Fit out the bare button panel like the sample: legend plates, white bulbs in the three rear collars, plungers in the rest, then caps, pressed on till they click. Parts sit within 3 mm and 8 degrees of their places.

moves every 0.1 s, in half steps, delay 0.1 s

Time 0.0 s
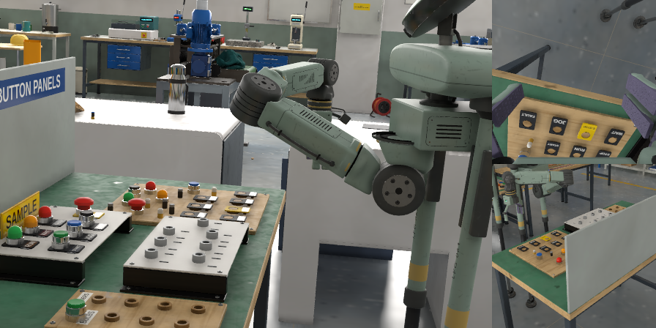C512 R546603750500600500514500401120e503552671

hold
B505501495
B516502481
B530504463
B542505449
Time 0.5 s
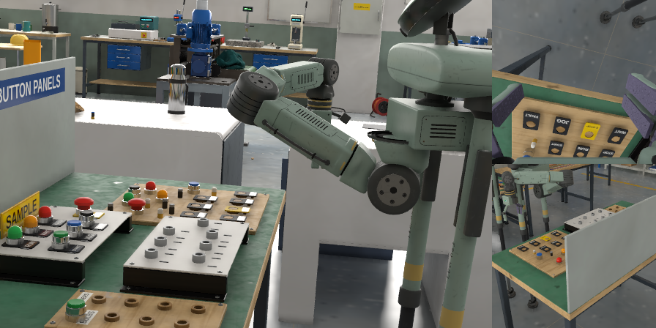C512 R546602751500600500512500401120e501552673

B549506441
B549506442
B541505451
B529504464
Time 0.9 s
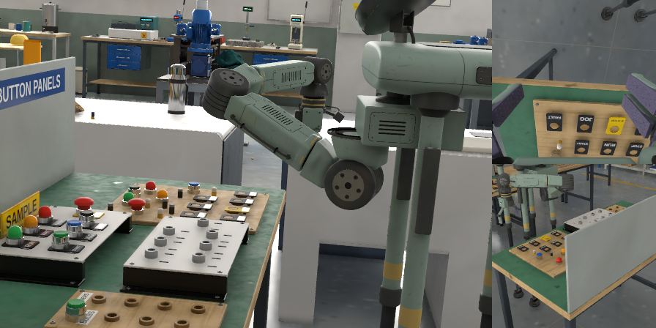C512 R542603761500600500493500400120e486552691

B514502482
hold
hold
hold
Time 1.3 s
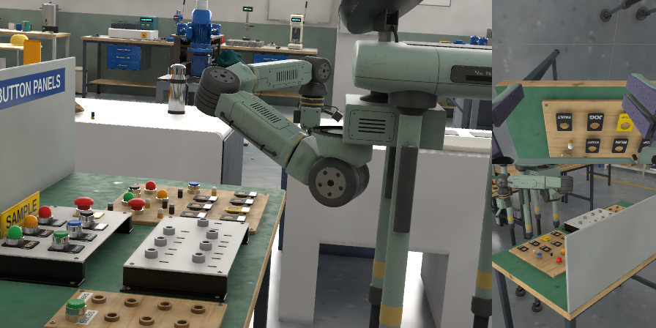C512 R542603764500600500488500401120e481552699

hold
hold
hold
R478502492500500500460e484520490
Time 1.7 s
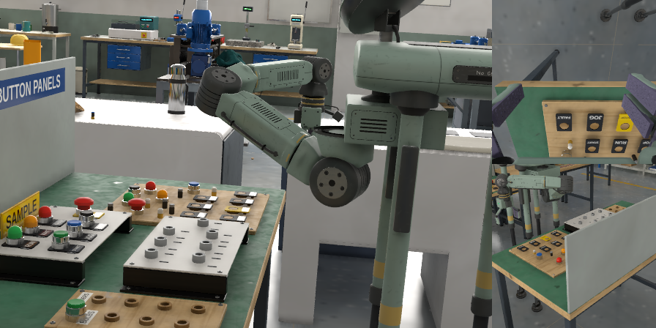C512 R543603764500600500488500401120e481552699

R452504482500500500460e469528471
R424512471500500500460
R409520465500500500460
R402524463500500500460
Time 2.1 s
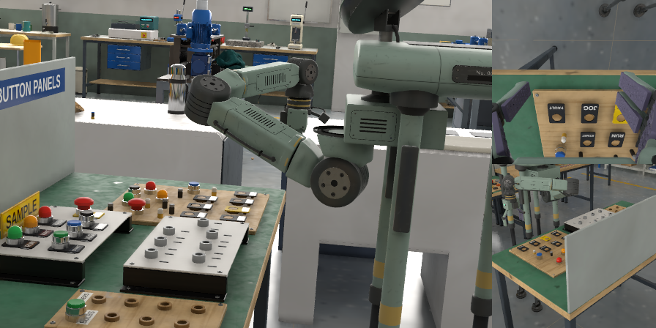C512 R531604760500600500488500401103e475557692

R401526462500500500460
R401526462498500501464
R402526463
R399526463
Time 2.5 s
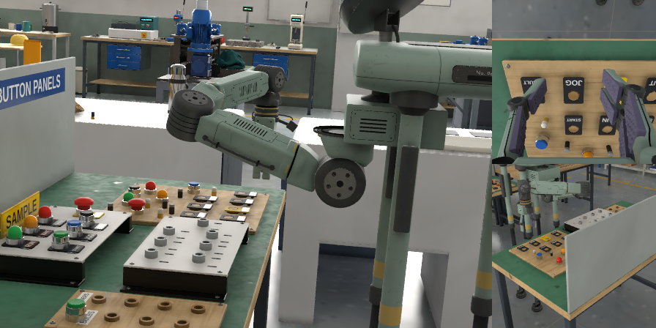C512 R509610751500600500488500401067e467564675

R399526463
R402524463
R402526463
R405528463e497516438
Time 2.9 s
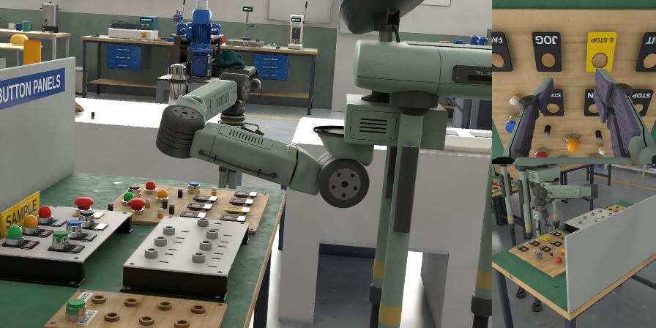C512 R487616743500600500488500401054e463570659

R410526467e501508446
R428524473e502506460
R451520483e500510474
R475512491
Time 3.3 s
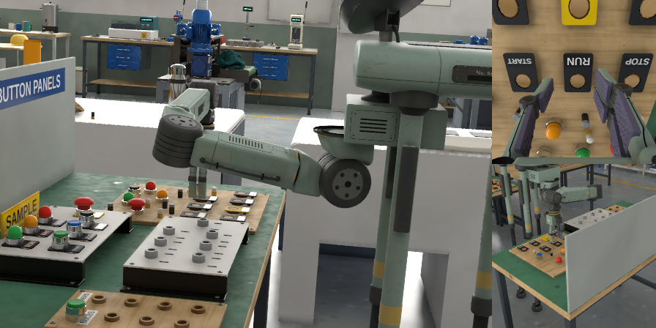C512 R470621736500600500488500401054e463574648

hold
hold
hold
hold
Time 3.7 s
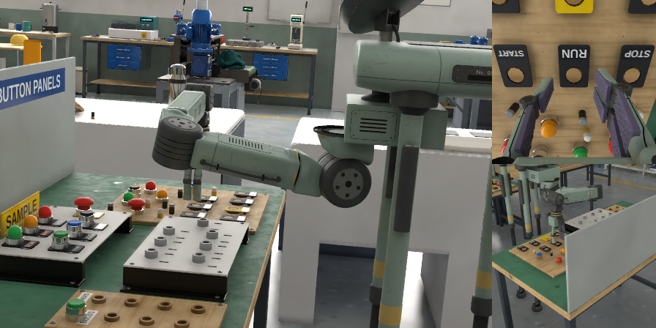C512 R468622736500600500488500401054e463575647

R503512500
R503524500
R500528500502500499500
R500524500
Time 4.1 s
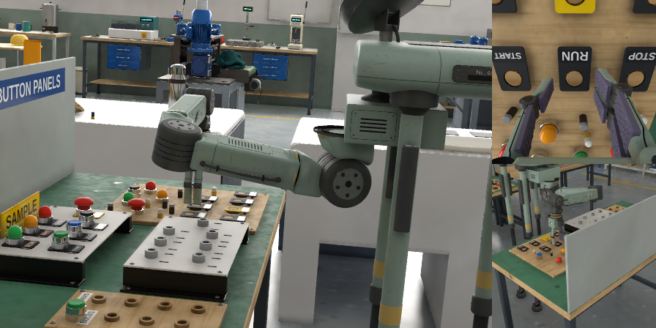C512 R468625736500600500488500401054e463576647

R500514500
hold
hold
R500500500500500500460
R500500500500500500460
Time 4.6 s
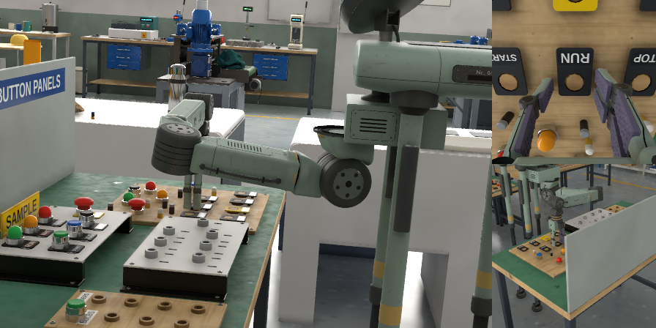C512 R468628736500600500488500401054e462578646

R500500500500500500460
R500500500500500500460
R500500500500500500490
R500500500500500500490
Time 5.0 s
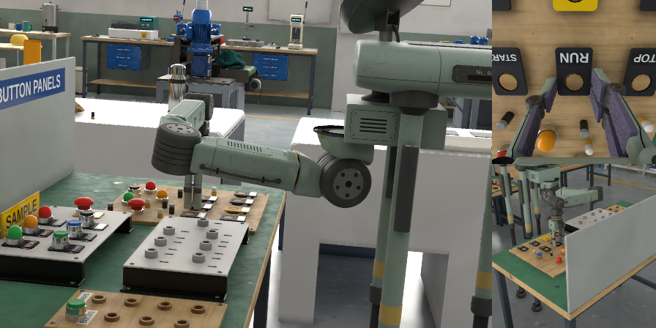C512 R468628736500600500488500401043e462578646

R500498500500500500490
R500488500
R500476497
R497462477
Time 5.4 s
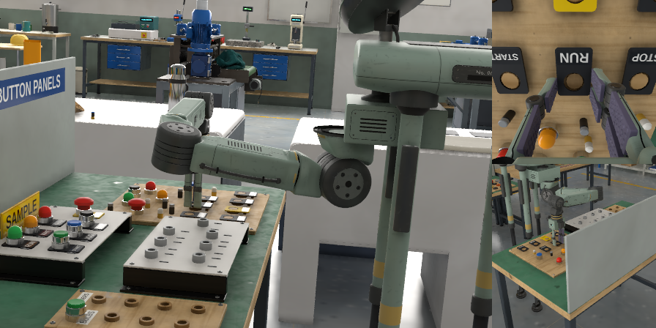C512 R468627736500600500488500401043e463577646

R494454451
R493462424
R491476408e531468407
R488488398e540466399
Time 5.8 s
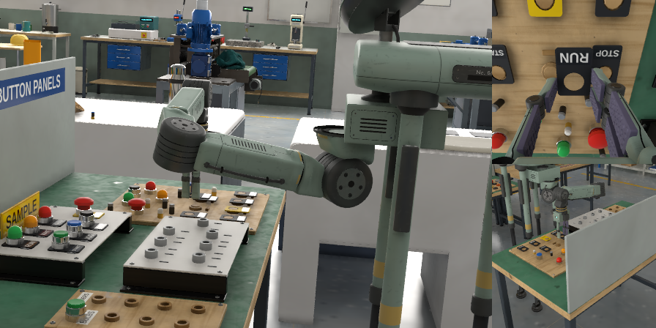C512 R467618724500600501488501401043e465574637

R489492396e540494402
R490494398
R489496396e553494409
R488494395e566480407
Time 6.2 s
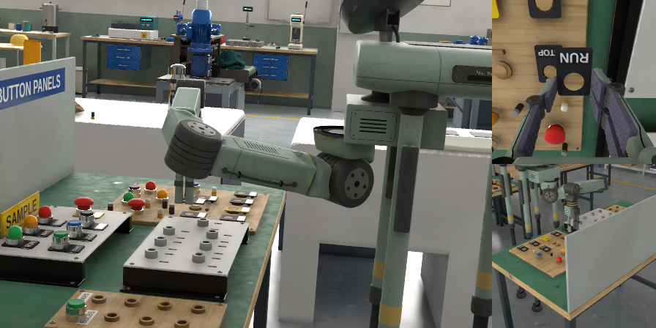C512 R464616701500600501488501401043e474571615

R490494398e567490417
R489496396
R489496396e574498426
R489494396e582484433
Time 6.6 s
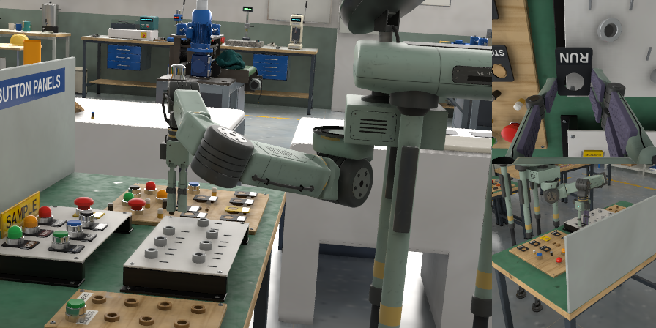C512 R462615678500600501488501401043e488570596

R489494396e578494441
R488496395e576504447
R489496399e580488457
R489494399498498501500e578488463
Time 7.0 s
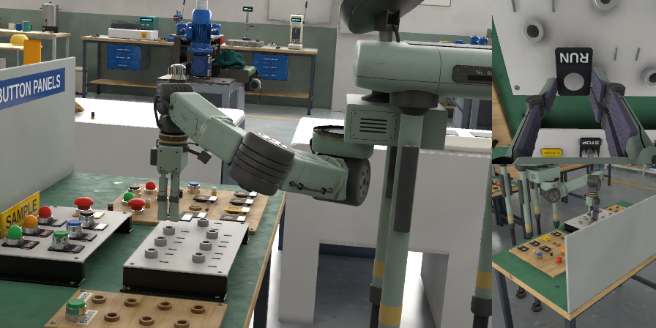C512 R460614655501600501488501401043e506569582

R489494399e568506467
R488494398e559516471
R489496396e562498479
R490498398e563482486
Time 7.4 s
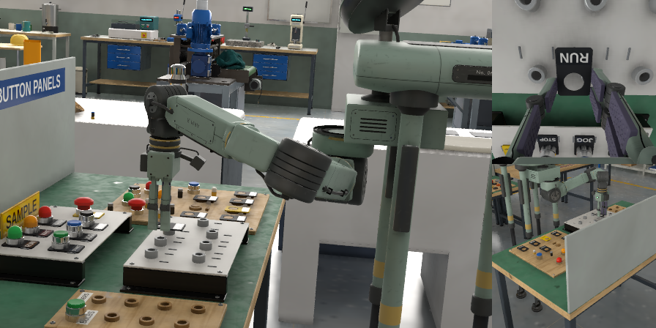C512 R457613635500600501489501401043e522570574

R490500401e553490489
R491506415
R492514432
R495516465
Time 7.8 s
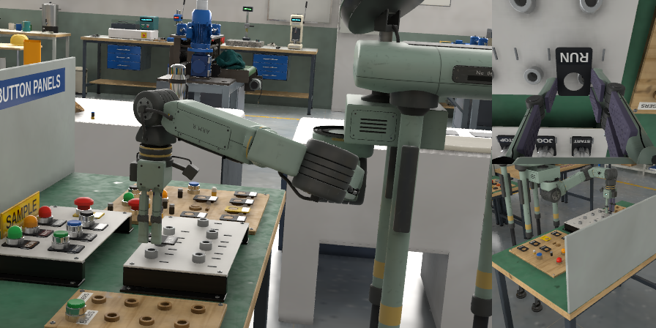C512 R455614612500600501489501401043e533569571

R498514491
R500508500
hold
hold
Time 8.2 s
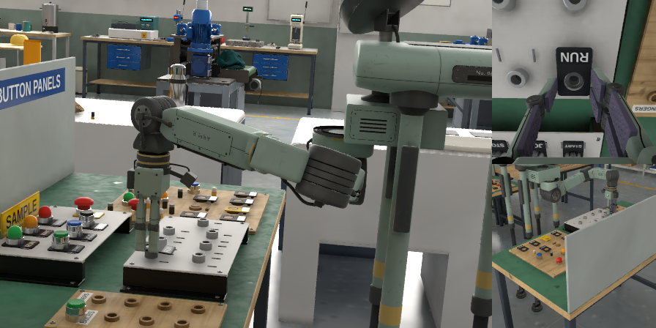C512 R455616610500600500489500401043e535571570

hold
R498502501
R498504501
R498506501
R498508501
R500510500
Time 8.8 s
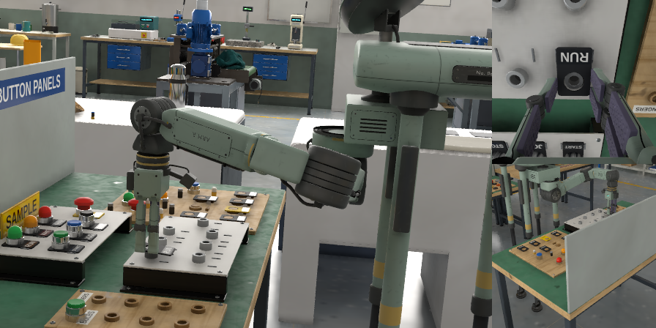C512 R455617610500600500489500401043e534572570

R500510500
R500510500
R500510500
R500510500
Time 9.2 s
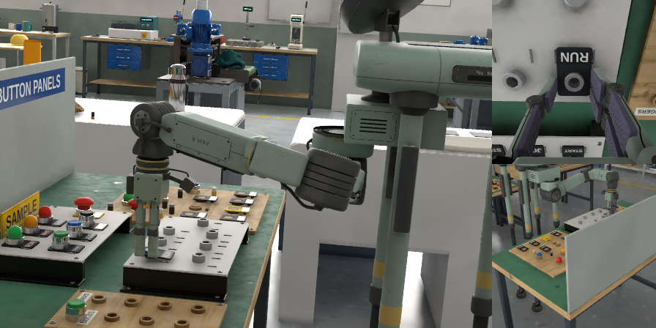C512 R455619610500600500489500401043e534573570

R500510500
R500508500
R500498500
hold
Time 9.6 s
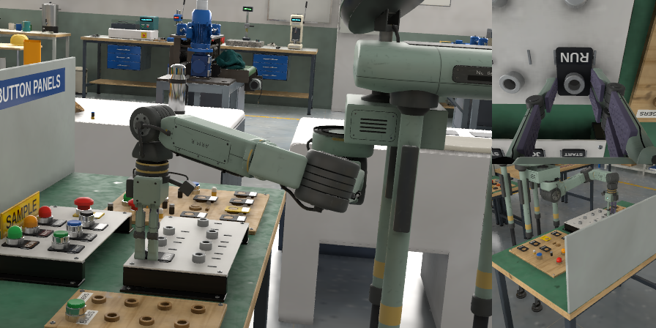C512 R455620610500600500489500401043e534573570

hold
hold
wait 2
R502502499
R502504499
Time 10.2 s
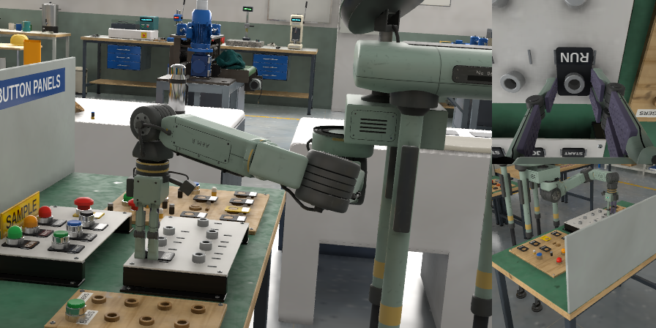C512 R455620610500600500489500401043e535573570

R500506500
R500506500
hold
hold
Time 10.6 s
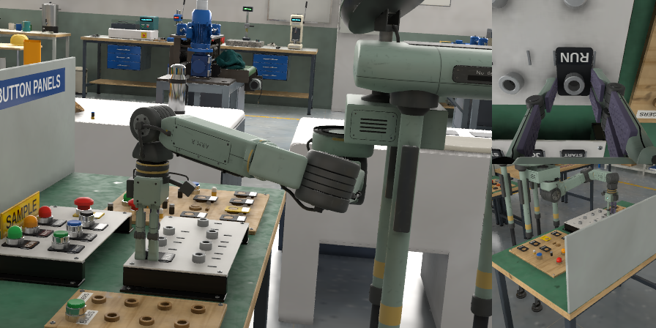C512 R455621610500600500489500401043e534573570

R500500500500500500500
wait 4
R500500500500500500511
hold
hold
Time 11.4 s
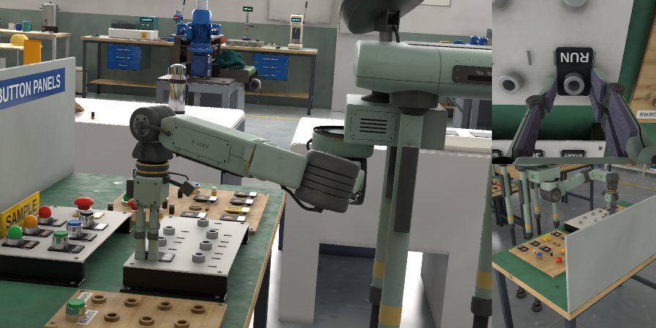C512 R455620610501600500489500401043e534573570

hold
hold
hold
R500494500
R500480500
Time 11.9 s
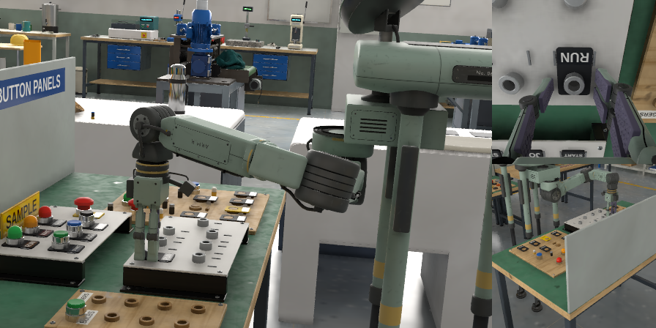C512 R455620610501600500489500401054e534573570

R501468514501500502500
R505460539
R507464566
R508480588
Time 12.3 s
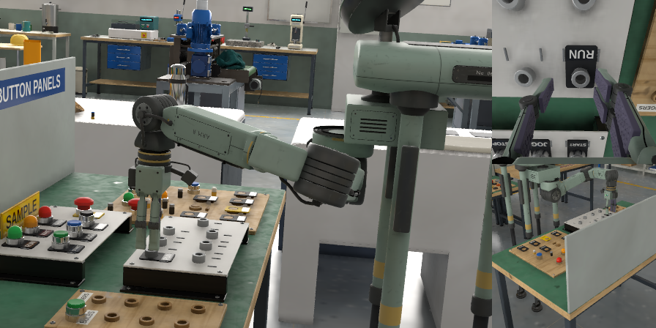C512 R455614614500600500489500401054e533570571

R511496601
R511504604
R511506604e446474528
R511508604
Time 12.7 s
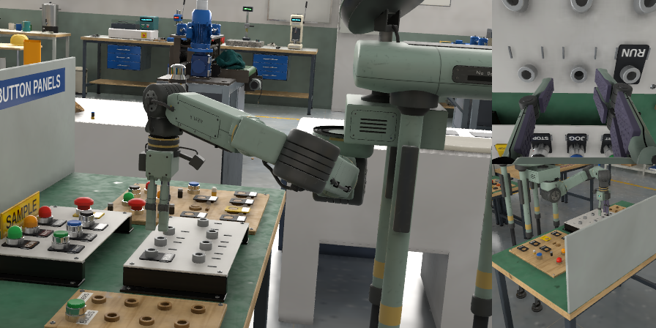C512 R457612634500600500489500401054e524565575

R512508605
R511508604
R511508607
R511508604
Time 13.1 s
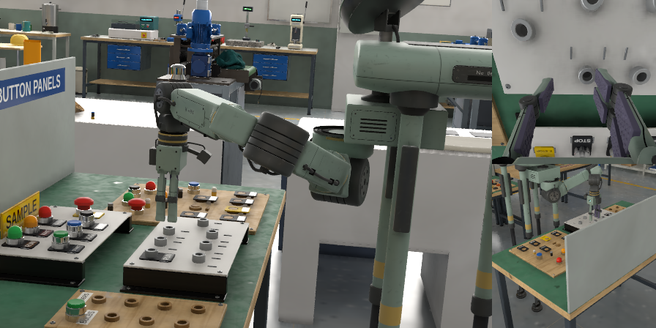C512 R459613654500600500489500401054e510560583

R511506604e418508557
R511506604e417514563
R512508605
R512508605
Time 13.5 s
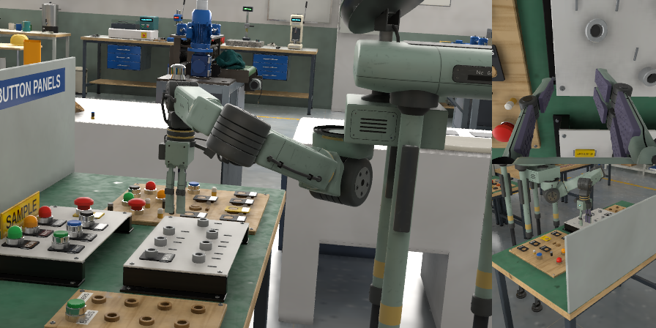C512 R462615680500600500489500401054e493560595

R511508604e428518583
R510508602e432524588
R509508605
R511506604
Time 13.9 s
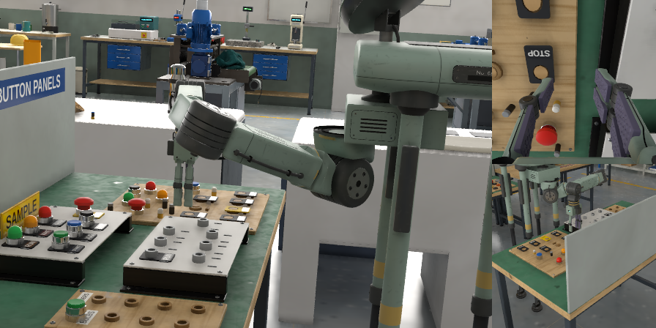C512 R464617700500600500489500401054e478561614

R512506602
R511508604
R510508602
R510508602
